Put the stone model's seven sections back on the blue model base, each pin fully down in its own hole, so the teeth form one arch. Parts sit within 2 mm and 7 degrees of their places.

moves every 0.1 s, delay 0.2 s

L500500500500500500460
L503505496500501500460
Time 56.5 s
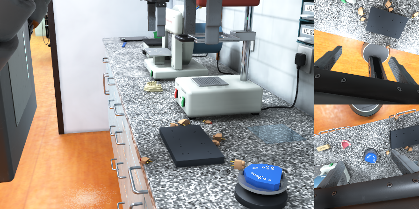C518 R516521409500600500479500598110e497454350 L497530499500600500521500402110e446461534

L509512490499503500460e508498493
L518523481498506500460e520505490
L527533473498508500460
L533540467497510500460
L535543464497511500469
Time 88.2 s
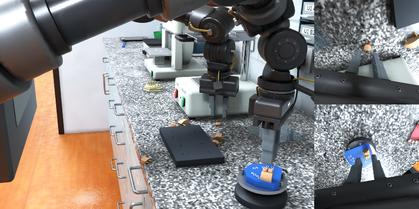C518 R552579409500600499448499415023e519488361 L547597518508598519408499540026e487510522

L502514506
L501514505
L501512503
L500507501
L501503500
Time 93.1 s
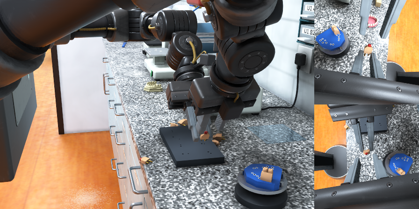C518 R523565415488584553595495531029e514482322 L522575423515571431402500479016e485527527

R500508504500502501500
R499512507500503501500 L500500500
R499514509
R498514508500502500500
R498510506500501500500
R498506504
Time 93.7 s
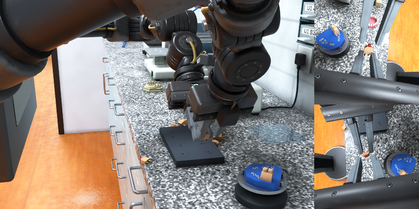C518 R523570418488584553596495528022e516485324 L522575423515571431402500479016e485527527

hold
R500501500
R500500500500500500478
hold
R500500500
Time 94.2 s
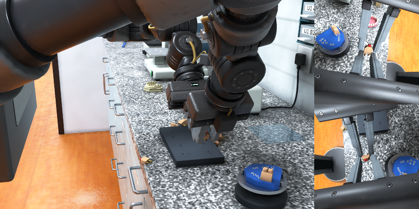C518 R522573420489584554596496527022e517487326 L522575423515571431402500479016e485527527

hold
L500500500500500501514
L500500500500500501508
L500500500500500500500
hold
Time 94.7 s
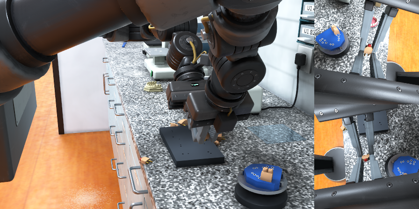C518 R523573420489584553596496527016e518487326 L522575423515571431402500479023e485527527

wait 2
L499500500500500500536
L499502501
L499504503
L499507505
L499509506
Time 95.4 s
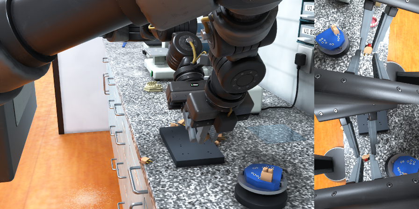C518 R523573420489584553596496527016e518487326 L522575423515571431402500479042e485528527

L499508505
L499505503
hold
hold
L500500500
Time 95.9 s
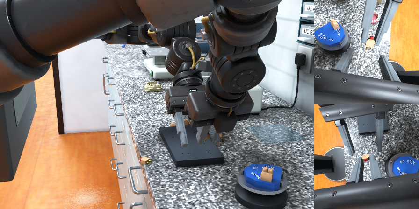C518 R523573420489584553596496527016e518487326 L521579425515571431402500479060e484530529

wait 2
R501496497499502501500 L499496505
R503493494498506503500 L498492511500499501471e493490510
R507492493494516508500 L496490525503496505500
R511495494490526514500e497489509 L494494539506492509500
R514500496487535518500e500491517 L494502552509485514500
